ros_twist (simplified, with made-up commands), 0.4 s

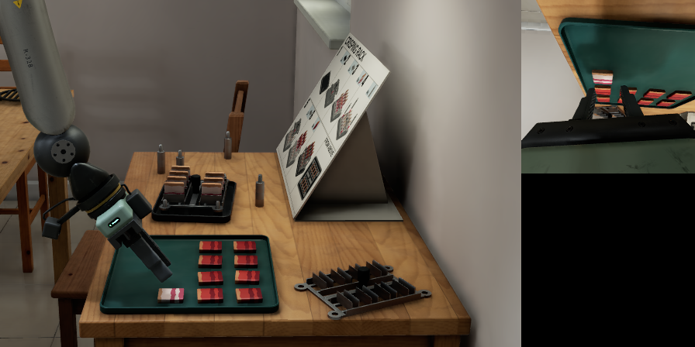R 524 -227 49, 61 -4 -79, -9 99 -12, 41. Base. Camera 600 -1338 564, 6 95 -31, 100 -5 2

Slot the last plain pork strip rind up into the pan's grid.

twist: {linear: {x: -0.003, y: -0.029, z: -0.020}, angular: {x: 0.28, y: -0.28, z: -0.17}}
gripper: {position: 0.041}
cmd_vel: {linear: {x: 0.000, y: 0.000}, angular: {z: 0.000}}
